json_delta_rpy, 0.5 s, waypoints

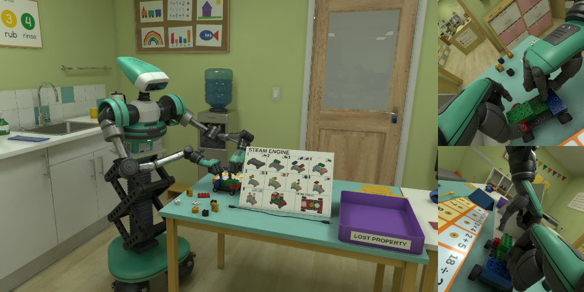R 503 149 77, 43 20 -88, 86 19 47, 0, tips 21 44 80, 17 46 124, 6 44 74, -10 40 66, -22 39 60. L 570 172 99, -8 -2 -100, -25 97 0, 32, tips 15 -14 125, 15 -79 125, 6 -43 75, -10 -41 66, -21 -39 59. Base. Camera 1620 -1143 655, -64 73 -23, 75 66 1

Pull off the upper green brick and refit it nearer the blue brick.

{"right": {"position": {"x": 4.6, "y": 0.0, "z": -10.1}, "rotation": {"roll": 0.1, "pitch": 0.1, "yaw": 0.0}, "thumb": {"thumb_x": -0.2, "thumb_y": 0.6, "thumb_z": 0.3}, "index": {"index_x": -0.3, "index_y": 1.2, "index_z": 0.8}, "middle": {"middle_x": 0.0, "middle_y": 0.0, "middle_z": -0.1}, "ring": {"ring_x": 0.6, "ring_y": 0.2, "ring_z": -0.1}, "little": {"little_x": -0.4, "little_y": -0.1, "little_z": 0.5}}, "left": {"position": {"x": 1.7, "y": -3.2, "z": -28.5}, "rotation": {"roll": 0.2, "pitch": -0.5, "yaw": 0.0}, "thumb": {"thumb_x": 0.2, "thumb_y": -0.6, "thumb_z": 0.0}, "index": {"index_x": 0.0, "index_y": -0.2, "index_z": 0.0}, "middle": {"middle_x": 0.0, "middle_y": 0.0, "middle_z": 0.3}, "ring": {"ring_x": -0.1, "ring_y": -0.1, "ring_z": 0.3}, "little": {"little_x": -0.5, "little_y": 0.0, "little_z": -0.3}}}
